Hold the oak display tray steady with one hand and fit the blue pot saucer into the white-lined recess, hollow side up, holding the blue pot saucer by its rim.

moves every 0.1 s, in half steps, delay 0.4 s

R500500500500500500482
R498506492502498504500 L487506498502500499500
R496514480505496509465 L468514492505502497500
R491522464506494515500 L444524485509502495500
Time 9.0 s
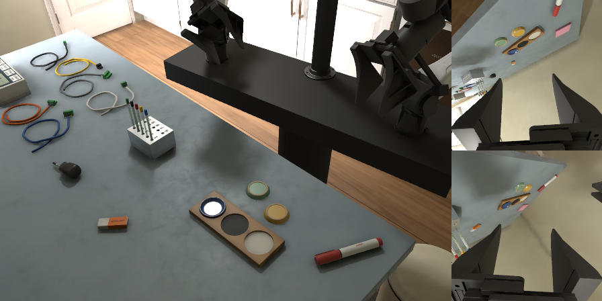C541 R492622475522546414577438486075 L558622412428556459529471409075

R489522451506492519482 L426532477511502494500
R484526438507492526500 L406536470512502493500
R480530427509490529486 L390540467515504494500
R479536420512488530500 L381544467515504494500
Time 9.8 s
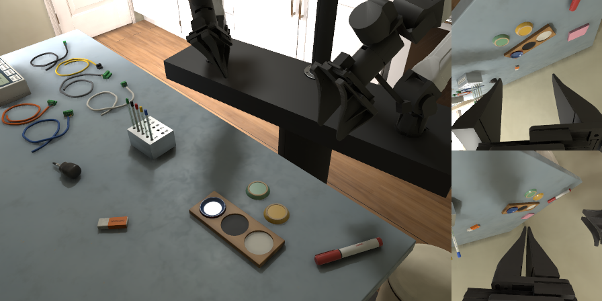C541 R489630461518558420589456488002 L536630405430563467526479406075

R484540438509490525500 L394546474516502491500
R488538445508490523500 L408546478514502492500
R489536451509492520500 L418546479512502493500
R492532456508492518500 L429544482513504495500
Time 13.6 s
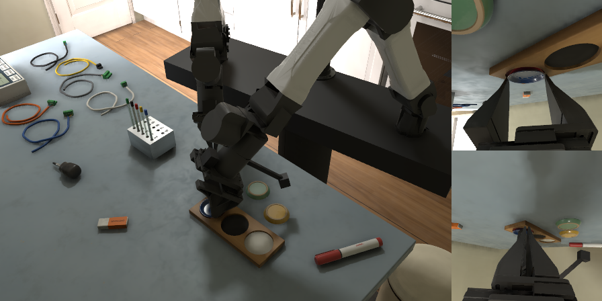C541 R481657420501575434600500502002 L479664391436576489520502402054

R502508446 L534440463499486503500
R503510443 L552450441499482503500
R501510449 L561472432498480501500
R499510457 L561494437499482498500
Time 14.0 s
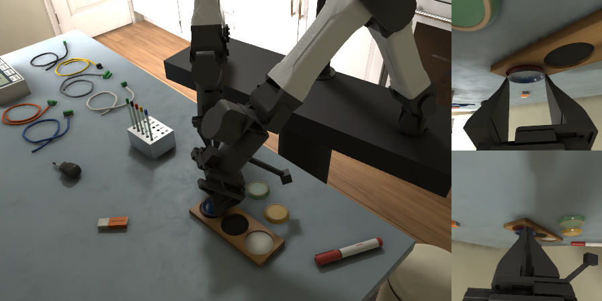C541 R481657414501574433600500502002 L481660390437577487524503403054

R503512464 L554508449499484498500
R498512471 L546514459500488500500
R497510481 L535512465499490503500
R502506492 L525506470499492503500
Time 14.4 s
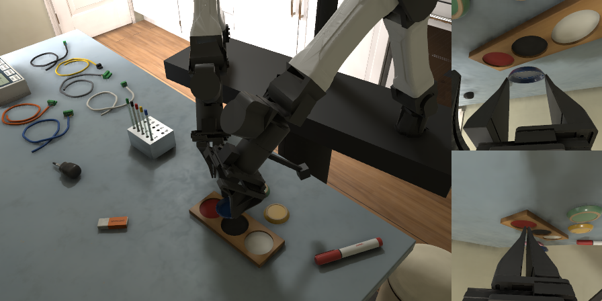C541 R482658404501574433600500502002 L492654378439576478536502407054

L514500481498494501500
L505496488
hold
hold
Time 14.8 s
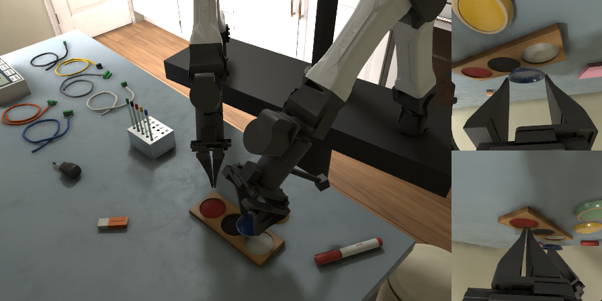C541 R481659400501574433600500502002 L499658372441577475542503409054

R498512496
R499520494
R499524494
R498522496
R498526505504500500500
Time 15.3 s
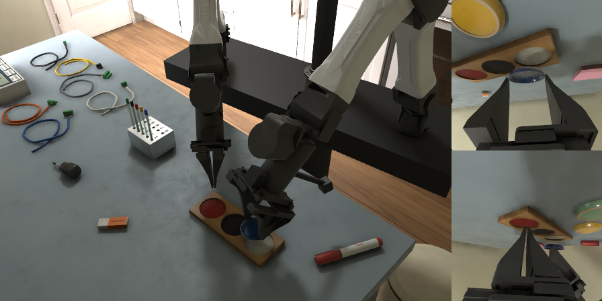C541 R481659399501574433600500502002 L500658370442577474544503410054

R501532518509500500500 L502498495
R499544528513500499500 L508508489
R494558535518500499500 L512518484498498501500
R500560537 L510528485
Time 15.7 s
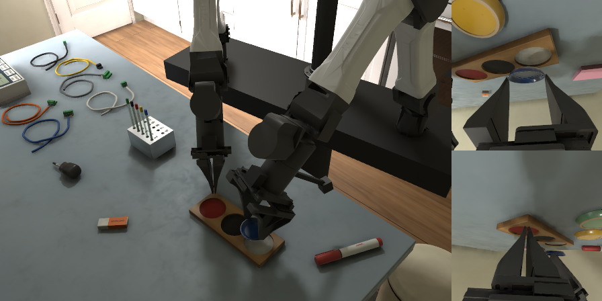C541 R481664399501575434600500502002 L500658370442577474544503410054

L505532493
L504530498
L503524501
L503514501
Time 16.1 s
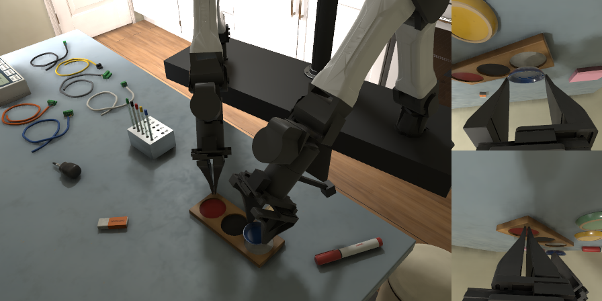C541 R481664399502575434600500502002 L502661368442577472545502411054

hold
L502506499500500500500
hold
L503506501500500500512
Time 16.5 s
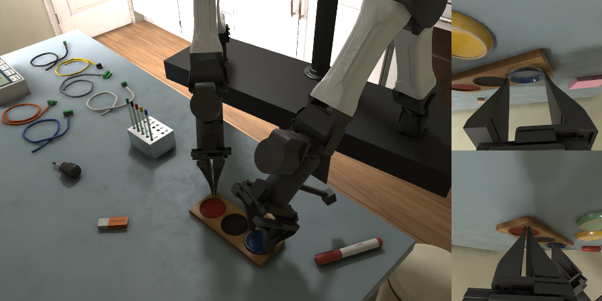C541 R481664399501575434600500502002 L502665368442577472545502411054

hold
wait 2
L502502499
L502486499
R499556535518500499500 L503466501500500500505
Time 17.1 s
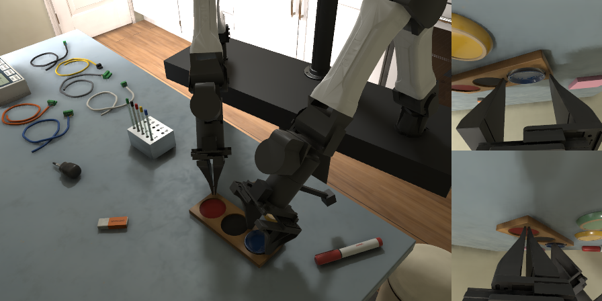C541 R481664399501575434600500502002 L502665368442576472545502411066

R501532518509500500500 L508442502500500500500
R504506503503500501500 L514424504
R499490503503500501500 L521414509
R498474505502500499514 L530418513499500503504
R499444510 L536428515
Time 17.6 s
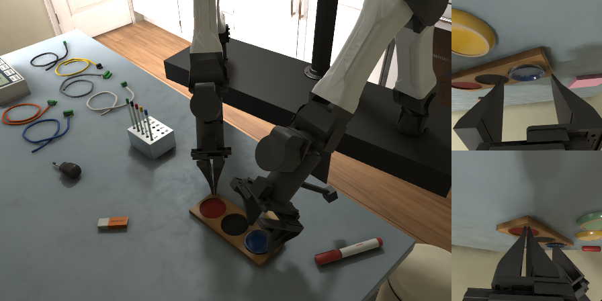C541 R482663398502574433600500502002 L503660368443577473545502411071

R502418512496500500522 L538442515
R501404522496500500500 L537458518
R498410533497500499515 L533470518
R501428543 L520482512
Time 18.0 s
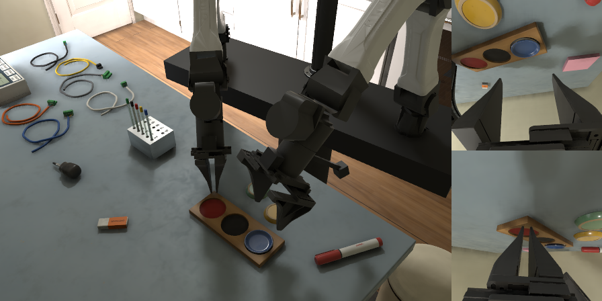C541 R481662400501576435600500502016 L508646370442576472545502411075

R502446549503500501514
R502462545503500501500
R497470536
R498480522
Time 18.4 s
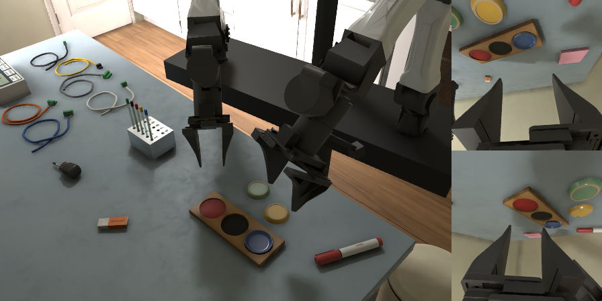C541 R481645404502574433600500502046 L514639373442576472545502411075

R501488511
hold
hold
hold
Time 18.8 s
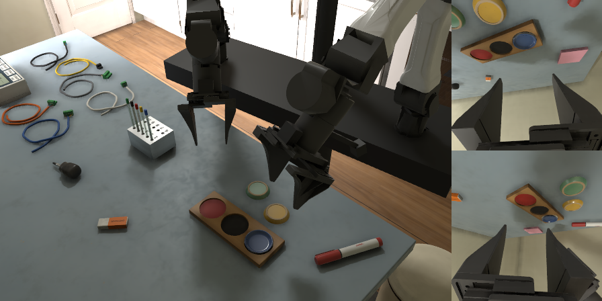C541 R481638412501575433600500502060 L514638373442576472545502411075

hold
hold
hold
hold
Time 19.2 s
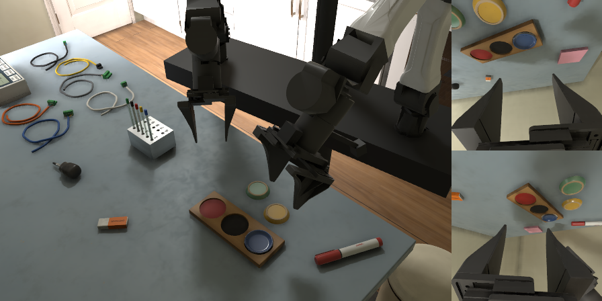C541 R481637412501575433600500502060 L514638373442576472545502411075

hold
hold
hold
hold
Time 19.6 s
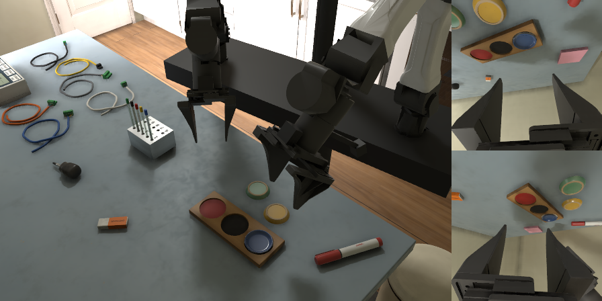C541 R481637412501575433600500502060 L514638373442576472545502411075

done
